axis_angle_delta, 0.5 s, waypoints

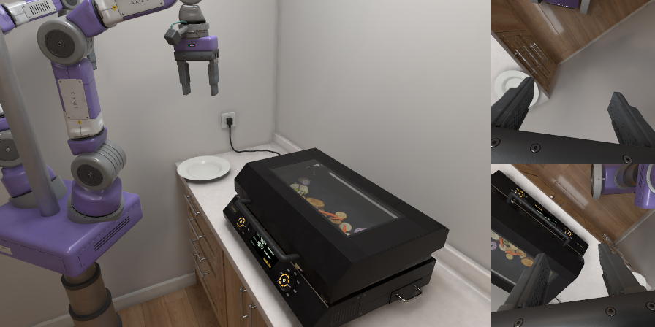R 137 -444 584, 1 -2 -100, -12 99 -2, 62. L 377 174 572, 0 0 -100, 0 100 0, 94. Camera -578 -831 780, 84 32 -45, 35 -94 -2

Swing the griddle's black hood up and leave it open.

right position: 6.6 -3.8 -18.5; rotation: -0.18 -0.07 0.98 21.6; gripper: 4.2
left position: 0.0 0.0 0.0
